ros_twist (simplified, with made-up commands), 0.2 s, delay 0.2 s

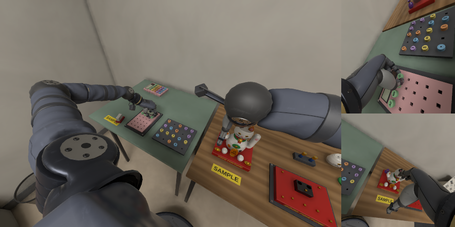R 433 85 270, 0 0 -100, 100 0 0, 96, tips 15 -12 123, 21 106 124, 4 106 125, -13 107 122, -28 104 102. L 445 527 36, 3 -2 -100, -83 56 -3, 6, tips 15 -31 124, 16 -60 126, 7 -45 63, -10 -42 56, -22 -42 50. Base. Camera 111 56 602, 53 49 -69, 67 -74 0

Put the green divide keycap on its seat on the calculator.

right_twist: {linear: {x: 0.000, y: 0.000, z: 0.000}, angular: {x: 0.00, y: 0.00, z: 0.00}}
right_gripper: {position: 0.096}
right_thumb: {thumb_x: 0.000, thumb_y: 0.000, thumb_z: 0.000}
right_index: {index_x: 0.000, index_y: 0.000, index_z: 0.000}
right_middle: {middle_x: 0.000, middle_y: 0.000, middle_z: 0.000}
right_ring: {ring_x: 0.000, ring_y: 0.000, ring_z: 0.000}
right_little: {little_x: 0.000, little_y: 0.000, little_z: 0.000}
left_twist: {linear: {x: 0.001, y: -0.003, z: 0.035}, angular: {x: 0.00, y: 0.00, z: 0.00}}
left_gripper: {position: 0.013}
left_thumb: {thumb_x: 0.001, thumb_y: 0.014, thumb_z: 0.001}
left_index: {index_x: 0.000, index_y: -0.020, index_z: 0.001}
left_middle: {middle_x: 0.000, middle_y: 0.000, middle_z: 0.000}
left_ring: {ring_x: 0.000, ring_y: 0.000, ring_z: 0.000}
left_little: {little_x: 0.000, little_y: 0.000, little_z: 0.000}
cmd_vel: {linear: {x: 0.000, y: 0.000}, angular: {z: 0.00}}
